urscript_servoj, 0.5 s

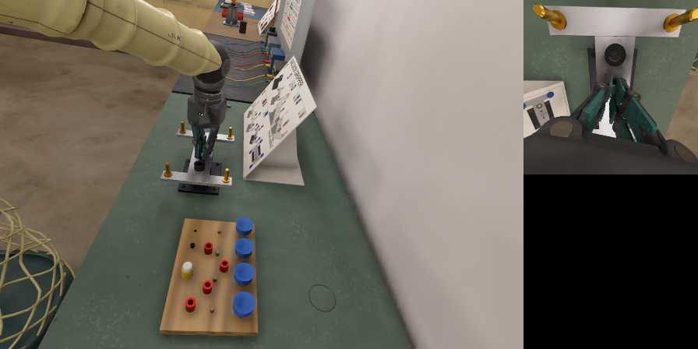R joints 126 14 51 92 -51 -66 -13, 765 33 957, -2 1 -100, -93 36 2, 8. Torso joints 537. Camera 762 -584 1390, 21 75 -62, 98 -13 17
servoj([2.1961, 0.2525, 0.8904, 1.5974, -0.8978, -1.1510, -0.2263])
rq_move(238)
set_torso([0.537])

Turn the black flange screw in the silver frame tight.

servoj([2.3223, 0.1385, 0.6639, 1.5851, -0.6560, -1.0239, 0.7794])
rq_move(255)
set_torso([0.536])
